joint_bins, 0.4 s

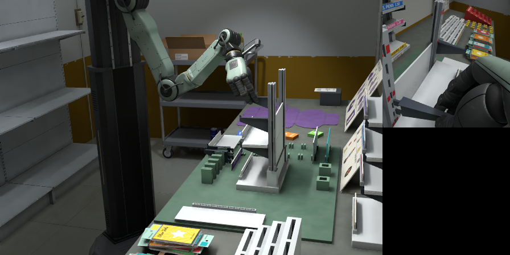R joints -28 19 116 -34 -102 72, 630 171 267, 33 24 -91, 60 -80 0, 0, tips 19 47 148, 31 63 150, 8 65 149, -13 52 68. Torso joints 717. Base. Camera 1916 -996 705, -79 54 -30, 58 81 -5

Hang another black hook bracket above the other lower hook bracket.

129 129 126 129 128 130 0 128 128 128 128 128 128 128 128 128 128 128 128 128 128 128 128
